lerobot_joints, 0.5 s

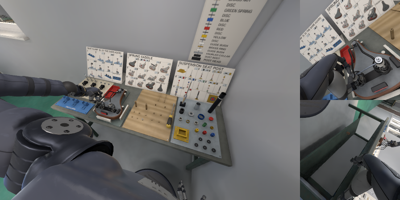R joints -50 12 -5 100 125 -31 135, 229 -163 702, 95 -2 -30, -5 97 -22, 96, tips 15 -12 123, 21 106 124, 4 106 125, -13 107 122, -28 104 102. L joints 43 114 -86 110 62 -13 42, 322 591 920, 0 0 -100, -96 -28 0, 1, tips 17 -34 106, 20 -56 108, 7 -45 63, -10 -41 57, -22 -41 51. Torso joints 739. Head 32 49. Camera 116 42 1448, 56 35 -75, 52 -85 0
{"right_j1.pos": -50.0, "right_j2.pos": 11.9, "right_j3.pos": -5.1, "right_j4.pos": 99.6, "right_j5.pos": 125.2, "right_j6.pos": -31.1, "right_j7.pos": 134.6, "right_grip.pos": 100, "right_thumb_x.pos": 15.0, "right_thumb_y.pos": -12.1, "right_thumb_z.pos": 123.1, "right_index_x.pos": 21.1, "right_index_y.pos": 105.7, "right_index_z.pos": 124.2, "right_middle_x.pos": 4.0, "right_middle_y.pos": 106.3, "right_middle_z.pos": 125.3, "right_ring_x.pos": -12.5, "right_ring_y.pos": 106.7, "right_ring_z.pos": 121.6, "right_little_x.pos": -28.1, "right_little_y.pos": 104.4, "right_little_z.pos": 102.2, "left_j1.pos": 43.1, "left_j2.pos": 113.9, "left_j3.pos": -85.7, "left_j4.pos": 110.2, "left_j5.pos": 62.0, "left_j6.pos": -13.0, "left_j7.pos": 41.6, "left_grip.pos": 1, "left_thumb_x.pos": 17.1, "left_thumb_y.pos": -34.4, "left_thumb_z.pos": 106.3, "left_index_x.pos": 20.0, "left_index_y.pos": -55.6, "left_index_z.pos": 108.0, "left_middle_x.pos": 6.6, "left_middle_y.pos": -45.0, "left_middle_z.pos": 62.6, "left_ring_x.pos": -9.9, "left_ring_y.pos": -41.5, "left_ring_z.pos": 56.8, "left_little_x.pos": -21.8, "left_little_y.pos": -41.3, "left_little_z.pos": 50.9, "t1.pos": 739.2, "pan.pos": 31.6, "tilt.pos": 48.7}

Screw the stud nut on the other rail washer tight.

{"right_j1.pos": -49.9, "right_j2.pos": 11.8, "right_j3.pos": -5.1, "right_j4.pos": 99.4, "right_j5.pos": 125.2, "right_j6.pos": -31.2, "right_j7.pos": 134.5, "right_grip.pos": 100, "right_thumb_x.pos": 14.9, "right_thumb_y.pos": -12.0, "right_thumb_z.pos": 123.1, "right_index_x.pos": 21.1, "right_index_y.pos": 105.6, "right_index_z.pos": 124.2, "right_middle_x.pos": 3.9, "right_middle_y.pos": 106.3, "right_middle_z.pos": 125.3, "right_ring_x.pos": -12.6, "right_ring_y.pos": 106.7, "right_ring_z.pos": 121.6, "right_little_x.pos": -28.2, "right_little_y.pos": 104.3, "right_little_z.pos": 102.2, "left_j1.pos": 27.3, "left_j2.pos": 114.4, "left_j3.pos": -76.8, "left_j4.pos": 107.5, "left_j5.pos": 96.2, "left_j6.pos": -3.4, "left_j7.pos": 7.5, "left_grip.pos": 0, "left_thumb_x.pos": 18.6, "left_thumb_y.pos": -42.2, "left_thumb_z.pos": 102.1, "left_index_x.pos": 19.8, "left_index_y.pos": -48.8, "left_index_z.pos": 104.2, "left_middle_x.pos": 6.6, "left_middle_y.pos": -45.0, "left_middle_z.pos": 62.5, "left_ring_x.pos": -9.9, "left_ring_y.pos": -42.3, "left_ring_z.pos": 55.9, "left_little_x.pos": -21.4, "left_little_y.pos": -41.4, "left_little_z.pos": 50.6, "t1.pos": 740.3, "pan.pos": 31.6, "tilt.pos": 48.7}
